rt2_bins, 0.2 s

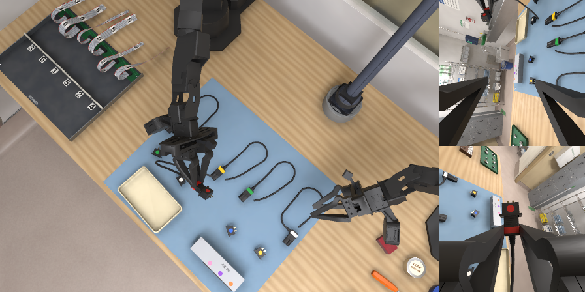R 458 -113 1060, 57 65 -51, 71 -8 70, 19. L 321 119 1033, 80 -43 -42, -47 -1 -88, 66. Camera 521 10 1817, -20 -18 -96, -69 73 0

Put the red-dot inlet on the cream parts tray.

0 154 106 146 127 148 130 221 123 144 133 127 127 128 0
